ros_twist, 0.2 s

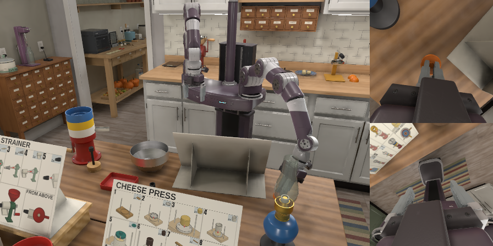R 282 -38 1103, 0 0 -100, 0 -100 0, 94. L 469 523 851, 33 -23 -92, -57 -82 0, 13. Base. Camera 1476 769 1588, -74 -54 -40, -58 81 -1

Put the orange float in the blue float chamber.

right_twist: {linear: {x: 0.000, y: 0.000, z: 0.000}, angular: {x: 0.00, y: 0.00, z: 0.00}}
right_gripper: {position: 0.094}
left_twist: {linear: {x: 0.076, y: 0.016, z: 0.201}, angular: {x: -0.01, y: -0.02, z: 0.11}}
left_gripper: {position: 0.000}
cmd_vel: {linear: {x: 0.001, y: 0.000}, angular: {z: 0.00}}
